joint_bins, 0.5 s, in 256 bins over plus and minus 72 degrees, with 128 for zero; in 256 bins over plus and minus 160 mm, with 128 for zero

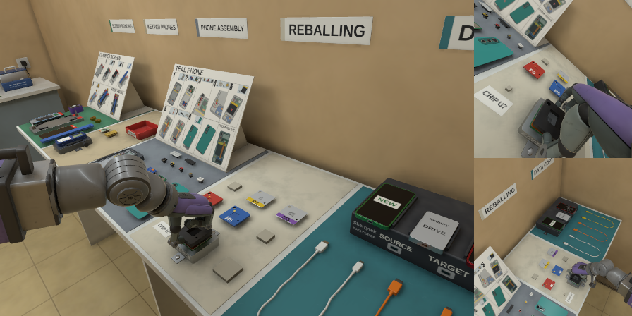R joints 10 82 26 17 -48 -29, 651 -48 36, 0 0 -100, 98 20 0, 29, tips 15 13 110, 15 82 112, 7 32 70, -8 28 65, -17 31 56. Torso joints 659. Base. Camera 482 -550 491, 45 76 -47, 84 -54 -8

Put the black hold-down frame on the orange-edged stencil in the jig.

128 127 129 129 130 127 37 128 128 128 128 128 128 128 128 128 128 128 128 128 128 128 128 128 128 128
